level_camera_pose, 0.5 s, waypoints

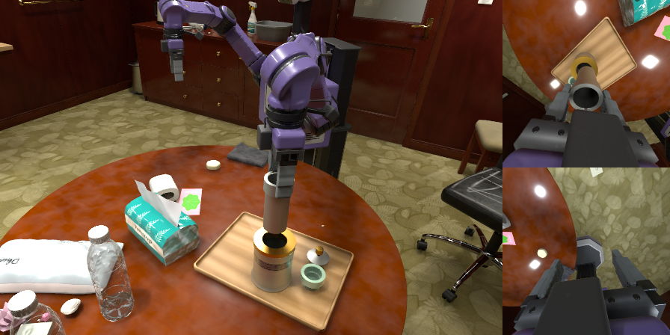R -258 342 1216, 0 100 0, -32 0 95, 94. L 67 351 535, 0 100 0, -16 0 99, 57. Base. Camera 614, 2 51 86, 100 -4 0
R436585554500600500468500595094 L517588384500600500484500599057 B500500500

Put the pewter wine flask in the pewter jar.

L517604382500600500484500599047
